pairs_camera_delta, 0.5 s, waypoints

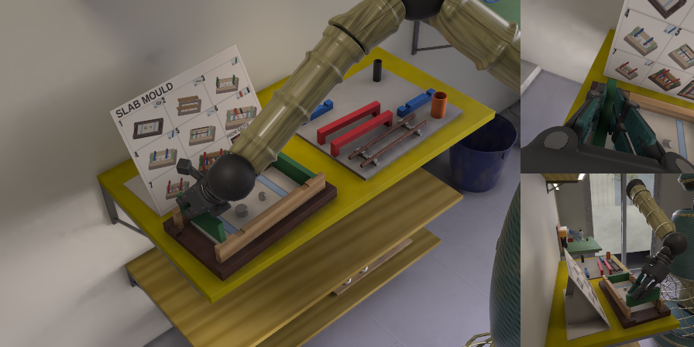R -145 63 1464, -40 24 88, 73 -49 47, 14. Base. Camera 1141, -7 -73 -68

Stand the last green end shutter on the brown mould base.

position x=+3 y=+18 z=+14 rotation rx=+1.7 ry=-1.1 rz=+0.4 grip=-14 | base forward=+0 left=+0 turn_left=+0.0
